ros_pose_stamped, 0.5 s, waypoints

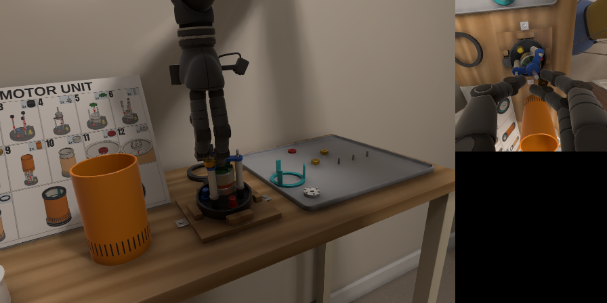R 552 -21 137, 0 0 -100, -87 49 0, 15, tips 0 -21 175, 15 26 179, -15 7 172. Base. Camera 163 308 307, 68 -66 -32, -71 -70 -7
pose: {position: {x: 0.5523, y: -0.0213, z: 0.1369}, orientation: {x: -0.505, y: 0.863, z: 0.000, w: 0.000}}
gripper: {position: 0.0154}
thumb: {thumb_x: 0.0000, thumb_y: -0.0210, thumb_z: 0.1752}
index: {index_x: 0.0152, index_y: 0.0265, index_z: 0.1787}
middle: {middle_x: -0.0152, middle_y: 0.0073, middle_z: 0.1716}
base: {forward: 0.0000, left: 0.0000, turn_left: 0.000}

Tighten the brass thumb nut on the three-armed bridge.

pose: {position: {x: 0.5483, y: -0.0181, z: 0.1316}, orientation: {x: -0.676, y: 0.737, z: 0.000, w: -0.006}}
gripper: {position: 0.0247}
thumb: {thumb_x: 0.0000, thumb_y: -0.0213, thumb_z: 0.1770}
index: {index_x: 0.0152, index_y: 0.0311, index_z: 0.1784}
middle: {middle_x: -0.0152, middle_y: 0.0186, middle_z: 0.1786}
